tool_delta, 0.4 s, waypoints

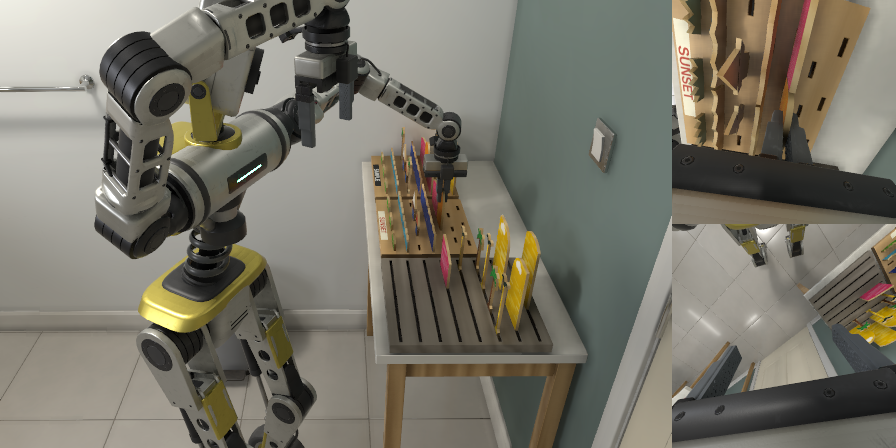R -16 369 874, 0 100 0, 48 0 88, 110. L 284 812 1410, 0 100 0, 100 0 -1, 5. Base. Camera 927, -1 54 84, 100 1 0

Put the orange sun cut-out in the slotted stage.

R500500500 L500500502500500499515 B500500500
